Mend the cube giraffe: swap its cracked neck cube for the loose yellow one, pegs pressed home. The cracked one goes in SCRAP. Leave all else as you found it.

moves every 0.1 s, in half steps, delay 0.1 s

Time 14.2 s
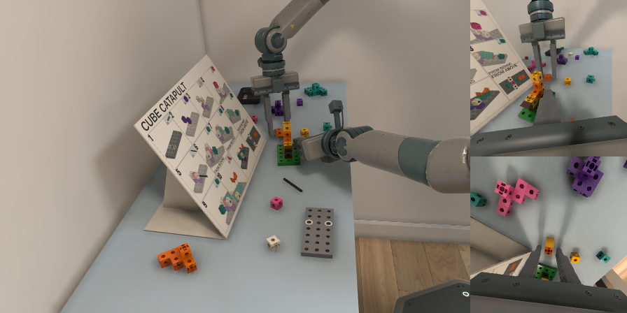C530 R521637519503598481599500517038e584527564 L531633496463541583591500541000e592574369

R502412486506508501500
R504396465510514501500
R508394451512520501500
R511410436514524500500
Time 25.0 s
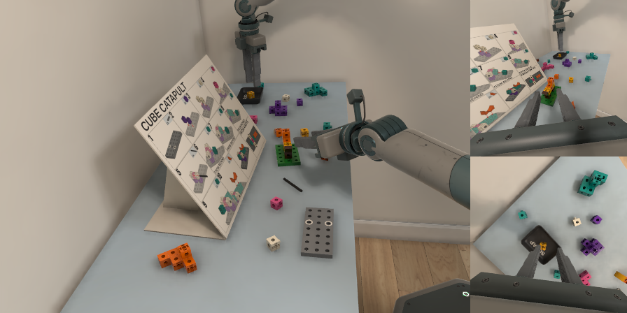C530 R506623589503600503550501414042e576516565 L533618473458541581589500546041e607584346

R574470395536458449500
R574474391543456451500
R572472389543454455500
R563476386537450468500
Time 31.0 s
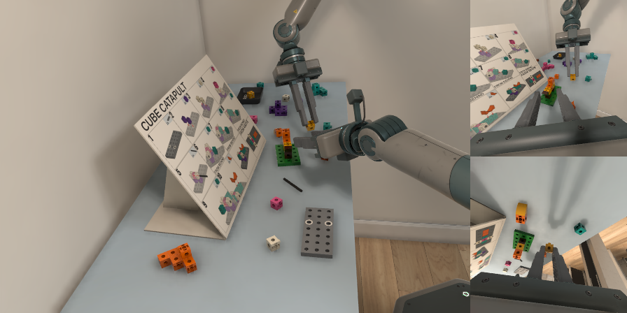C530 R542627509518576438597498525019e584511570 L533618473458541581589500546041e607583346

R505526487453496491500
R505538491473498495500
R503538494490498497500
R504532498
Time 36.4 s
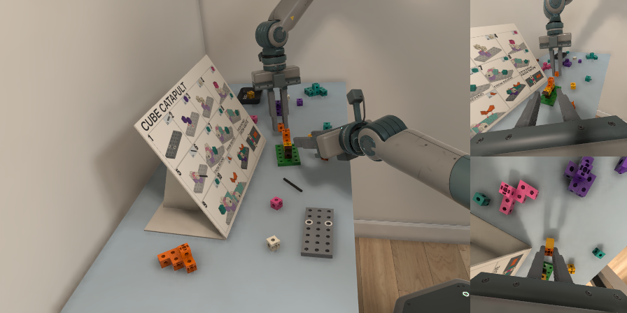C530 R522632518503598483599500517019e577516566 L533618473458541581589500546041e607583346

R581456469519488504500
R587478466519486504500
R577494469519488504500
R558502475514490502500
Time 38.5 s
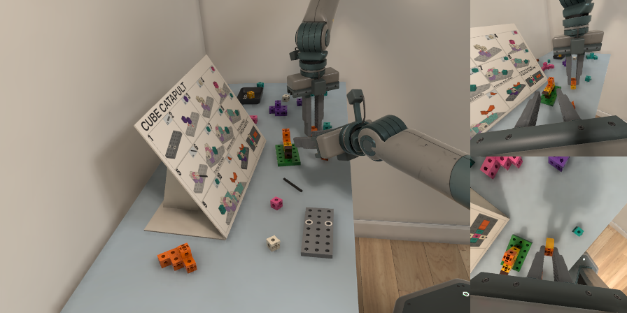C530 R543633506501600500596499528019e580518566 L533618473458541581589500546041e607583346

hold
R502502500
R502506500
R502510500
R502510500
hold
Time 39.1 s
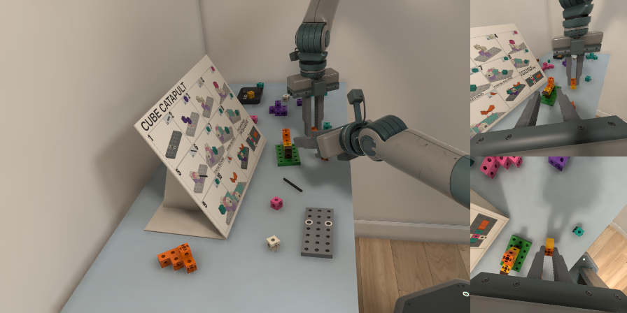C530 R543633506501600500596499528019e580518566 L533618473458541581589500546041e607583346

R502508500
R502510500
R502512500
hold
hold
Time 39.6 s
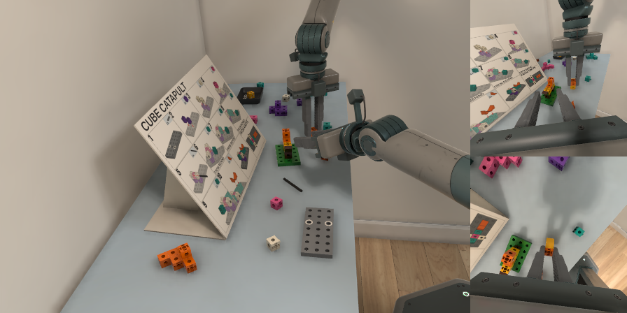C530 R543634506501600500596499528019e580518566 L533618473458541581589500546041e607583346

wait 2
R502488500
R500470498500502502500
R489434495500506502500
R477402491500512500500
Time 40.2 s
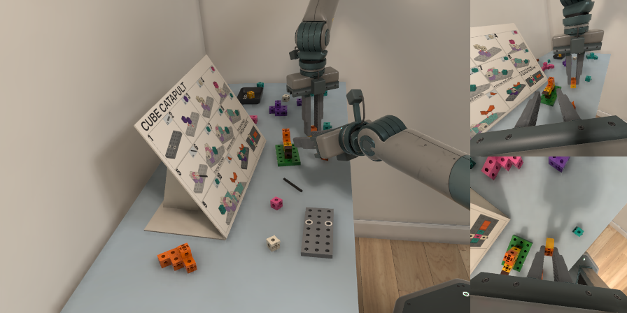C530 R543631506500600500596500527019e580517566 L533618473458541581589500546041e606583346

R460388484500520500500
R445394480500526500500
R435424475500530500500
R429454476500532500500
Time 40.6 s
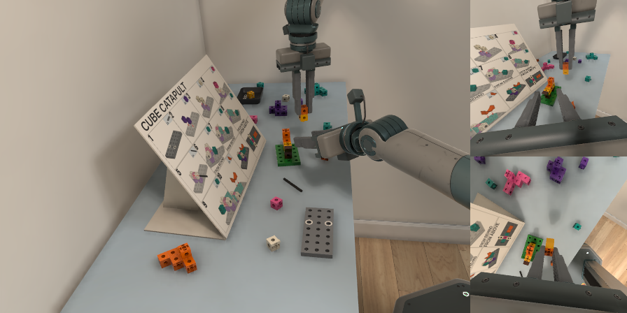C530 R535613504500600500599500515019e578510568 L533617473458541581589500546041e607583346

R439480479500526500500
R456492483500518500500
R477498491500510500500
hold
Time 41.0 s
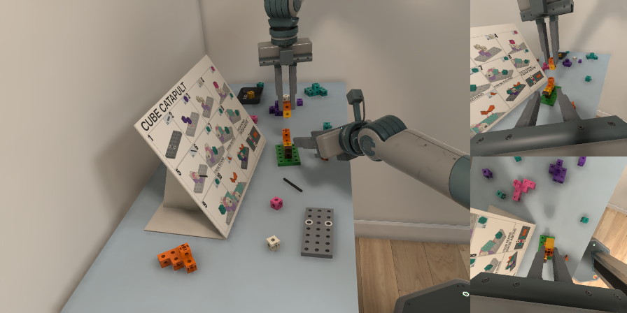C530 R524609501501600500600499500019e574514565 L533618473458541581589500546041e607583346

hold
hold
hold
R503504492
R502508484
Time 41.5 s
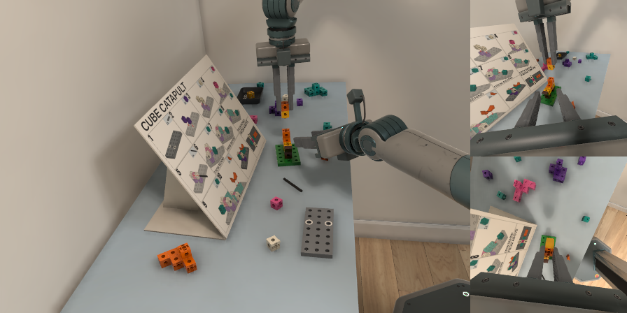C530 R524609500500600500600500499019e573515564 L533618473458541581589500546041e607583346

R501516478500498500500
R501522478
R502524482
R503522490500498502500
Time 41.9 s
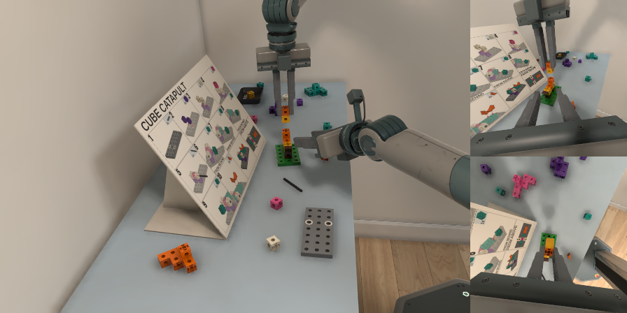C530 R524612497501600500600499499019e572519562 L533618473458541581589500546041e607583346

R502516496
R502512498
R502508498
hold
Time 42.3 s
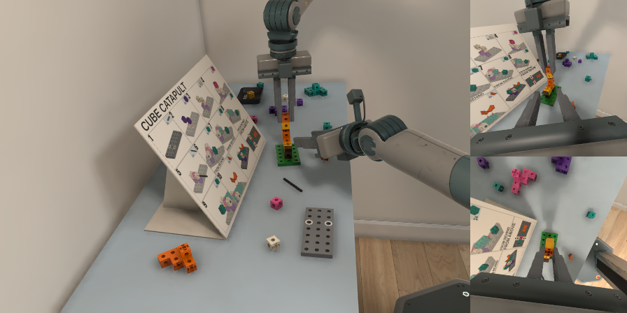C530 R524616496500600500600500500019e572522561 L533618473458541581589500546041e607583346

R502502498
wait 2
R502502498
R502506498
R502510498
R502512498
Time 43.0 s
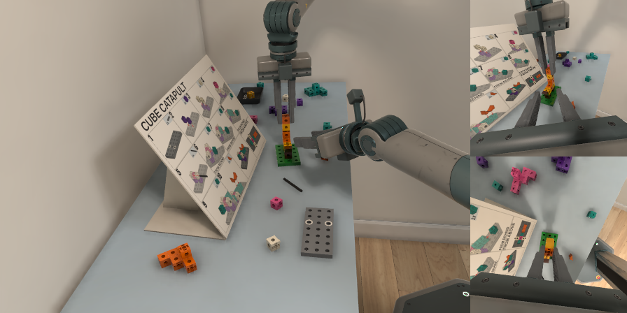C530 R524616496500600500600500500019e572522561 L533618473458541581589500546041e607583346

hold
hold
R504510498
R504512498
hold
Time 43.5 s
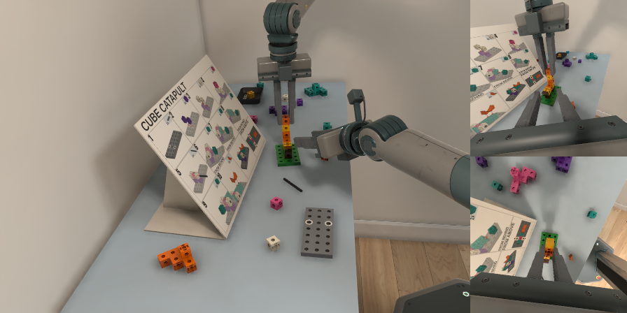C530 R524617496500600500600500500019e572523561 L533618473458541581589500546041e607583346

R502512500
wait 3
R504508498
R504504498
R504502498
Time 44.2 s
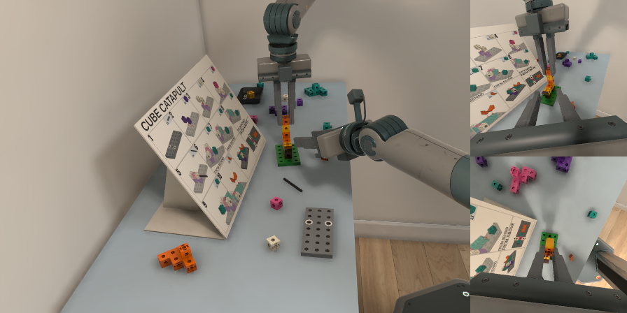C530 R524617496500600500600500500019e572523561 L533618473458541581589500546041e607583346

R502498498
hold
R502496498500500500527
hold
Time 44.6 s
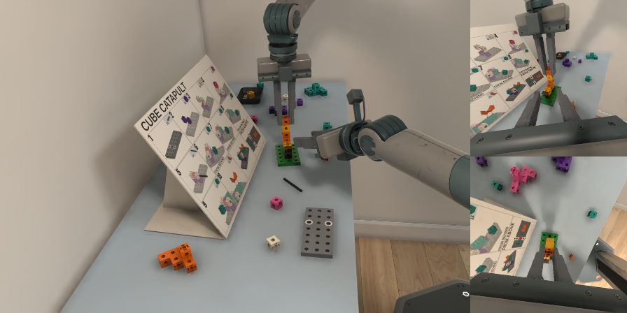C530 R524617496500600500600500500019e572523561 L533618473458541581589500546041e607583346

R504496500
hold
R502494500 L504496498
R502482500 L507488491
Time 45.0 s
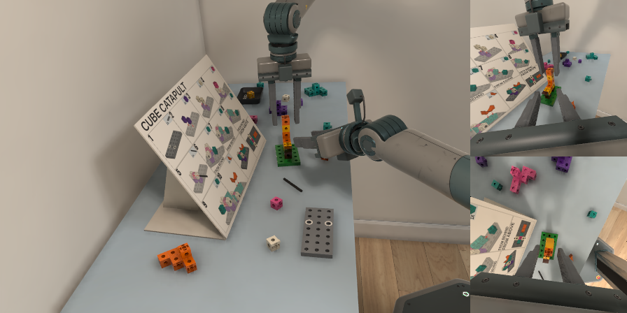C530 R524617496500600500600500500046e572523561 L533618473458541581589500546041e607583346

R504462498 L510478483
R517434490 L517462470
R534410480 L521446459
R558398465 L525436455
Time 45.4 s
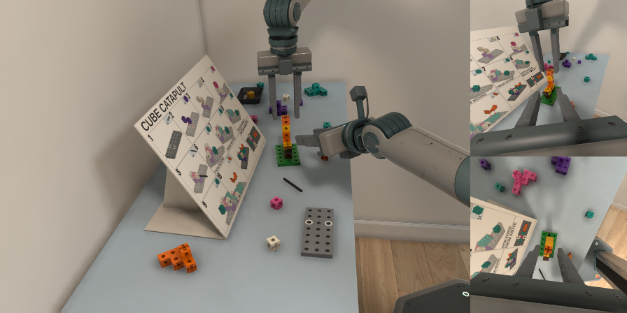C530 R524611496500600500600500500046e572520562 L534615470458541581589500546041e608584344

R576402457 L527438453
R570424460 L522448463
R555448470 L517462472
R530472482 L510478485
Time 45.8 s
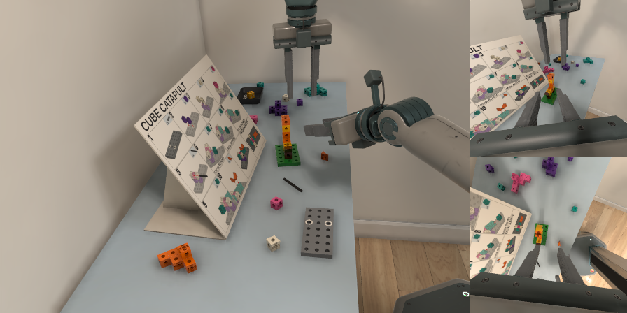C530 R535595489499600500600501500046e572513564 L538604462458541581589500546041e611584336

hold
hold
hold
hold
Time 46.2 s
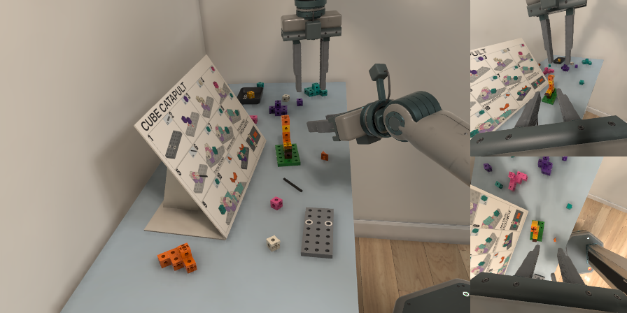C530 R539591487500600500600500500046e572513564 L539601461458541581589500546041e612584334

hold
hold
hold
hold
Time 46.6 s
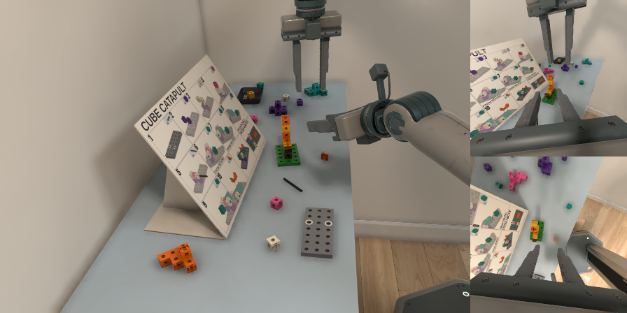C530 R539591487500600500600500500046e572513564 L539601461458541581589500546041e612584334

hold
hold
hold
hold
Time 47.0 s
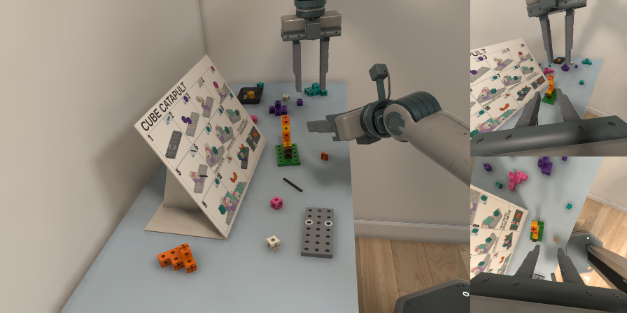C530 R539591487500600500600500500046e572513564 L539601461458541581589500546041e612584334

done
